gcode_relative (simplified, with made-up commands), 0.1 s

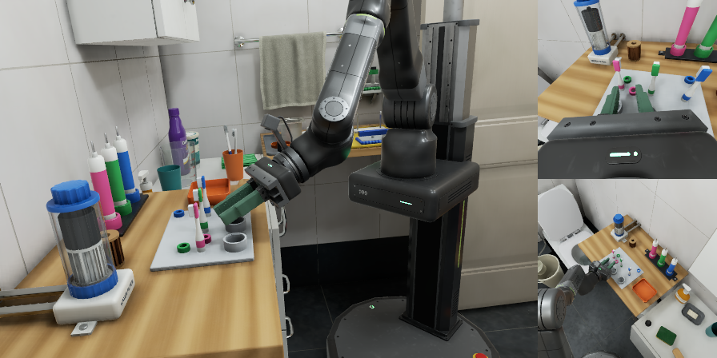R 701 14 57, 85 -32 -41, -36 -93 -1, 29. Camera 1050 515 313, -64 -70 -32, -72 69 -7

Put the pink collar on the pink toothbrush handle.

G91 G1 X-1.1 Y-5.4 Z-4.8 A0.0 B0.3 C2.7 S28.9
